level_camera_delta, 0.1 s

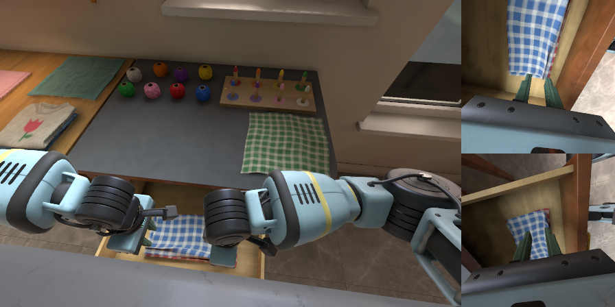R -10 528 105, -1 100 0, -13 0 -99, 27. L -203 528 128, 1 100 -1, -12 0 -99, 27. Base. Head 7 54. Camera 1251, 0 81 58, 100 0 0

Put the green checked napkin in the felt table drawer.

R505485514500500501506 L506484513500500501506 B500500500
